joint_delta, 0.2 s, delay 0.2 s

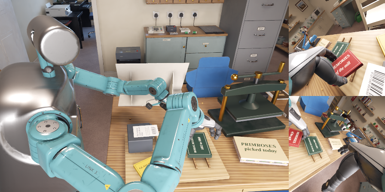R joints 92 61 -65 114 69 -80 40, 542 -268 234, 0 -1 -100, 98 18 0, 96, tips 15 -18 120, 21 112 121, 4 112 122. L joints 67 9 -55 85 43 -76 14, 573 -27 86, -2 1 -100, -73 68 2, 64, tips 15 -7 124, 21 -86 125, 4 -87 125. Torso joints 236. Base. Camera 193 -721 755, 27 81 -53, 95 -32 -1

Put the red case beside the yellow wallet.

Rt500501500i500500500m500500500 L539451501508555467449486t501480498i500514499m500506499 B500500500
